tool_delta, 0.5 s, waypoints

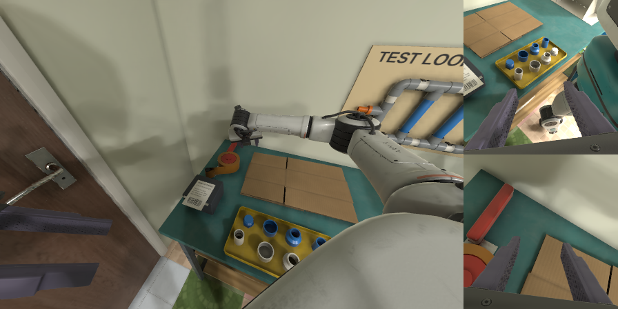R 84 447 608, 21 79 57, 97 -22 -5, 62. L -196 241 83, 78 60 18, 43 -30 -85, 69. Base. Head -31 40. Camera 1351, 0 64 76, 100 0 0

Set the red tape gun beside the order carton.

R539419507500494543500 L500500500500500500500 B500500500
